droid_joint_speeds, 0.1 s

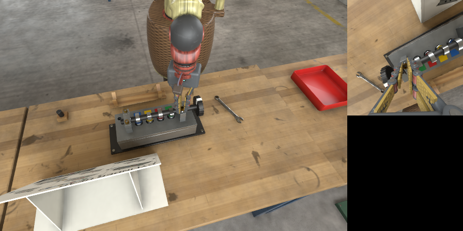R joints -8 16 33 90 0 41 -168, 596 76 156, 1 0 -100, -7 -100 0, 11. Torso joints 255. Base. Camera 1027 107 705, -57 -8 -82, -14 99 -1

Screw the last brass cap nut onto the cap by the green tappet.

[0.00, 0.01, 0.01, 0.00, 0.00, -0.02, 0.00, 1.00, 0.000, 0.000, 0.000, 0.00]
